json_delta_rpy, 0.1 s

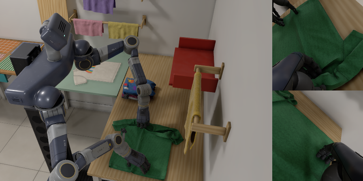R 467 -190 816, 0 0 -100, 100 1 0, 75, tips 16 2 124, 21 91 126, 5 93 125, -12 87 122, -28 89 109. L 434 109 833, -4 37 -93, -8 92 38, 26, tips 15 -26 124, 21 -67 125, 4 -65 125, -12 -65 122, -28 -66 109. Base. Camera 591 -945 1982, -13 75 -64, 99 17 0

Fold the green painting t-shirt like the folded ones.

{"left": {"grip": 0.19, "thumb": {"thumb_x": 0.0, "thumb_y": -1.1, "thumb_z": 0.0}, "index": {"index_x": 0.0, "index_y": 1.2, "index_z": 0.0}, "middle": {"middle_x": 0.0, "middle_y": 1.4, "middle_z": -0.1}, "ring": {"ring_x": 0.0, "ring_y": 1.6, "ring_z": 0.0}, "little": {"little_x": 0.0, "little_y": 1.5, "little_z": 0.0}}}
